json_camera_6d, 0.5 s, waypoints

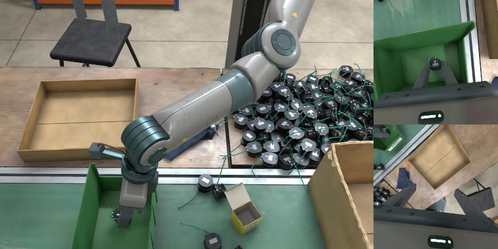R -221 -245 810, -1 63 78, -70 -55 44, 128. L -144 206 758, -28 68 67, -2 -71 71, 38. Camera 763, 1 -63 -77
{"right": {"position": [-0.221, -0.245, 0.810], "rotation": [-0.709, 0.544, -0.448, -0.705, -0.553, 0.444], "gripper": 0.128}, "left": {"position": [-0.144, 0.206, 0.758], "rotation": [-0.961, -0.186, -0.207, -0.016, -0.706, 0.708], "gripper": 0.038}}

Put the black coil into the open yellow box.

{"right": {"position": [-0.221, -0.245, 0.810], "rotation": [-0.709, 0.543, -0.449, -0.705, -0.553, 0.445], "gripper": 0.128}, "left": {"position": [-0.121, 0.133, 0.669], "rotation": [-0.953, -0.089, -0.289, -0.147, -0.697, 0.702], "gripper": 0.033}}
